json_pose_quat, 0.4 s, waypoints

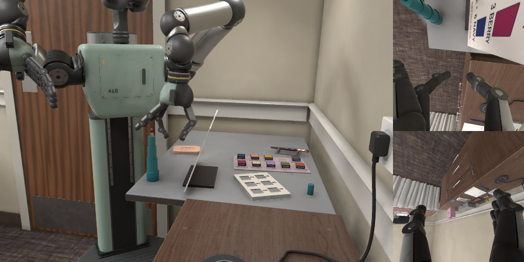R 560 -342 333, 64 -1 -77, 0 100 -1, 126, tips 0 -75 145, 23 74 147, 0 74 147, -23 74 147. L 507 38 204, -6 -6 -100, 60 80 -9, 30, tips 0 25 145, 23 -101 131, 0 -23 146, -23 -102 130. Base. Camera 1338 -284 440, -88 41 -25, 42 91 1
{"right": {"position": [0.560, -0.342, 0.333], "rotation": [0.340, 0.000, 0.941, -0.004], "gripper": 0.126, "thumb": [0.000, -0.075, 0.145], "index": [0.023, 0.074, 0.147], "middle": [0.000, 0.074, 0.147], "ring": [-0.023, 0.074, 0.147]}, "left": {"position": [0.507, 0.038, 0.204], "rotation": [0.017, -0.316, -0.948, 0.039], "gripper": 0.030, "thumb": [0.000, 0.025, 0.145], "index": [0.023, -0.101, 0.131], "middle": [0.000, -0.023, 0.146], "ring": [-0.023, -0.102, 0.130]}, "base": [0.000, 0.000, 0.000]}

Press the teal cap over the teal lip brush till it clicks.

{"right": {"rotation": [0.339, 0.000, 0.941, -0.003]}, "left": {"position": [0.632, 0.140, 0.167], "rotation": [0.010, -0.147, -0.988, 0.035], "thumb": [0.000, 0.024, 0.145], "index": [0.023, -0.103, 0.129], "middle": [0.000, -0.022, 0.146], "ring": [-0.023, -0.103, 0.129]}}
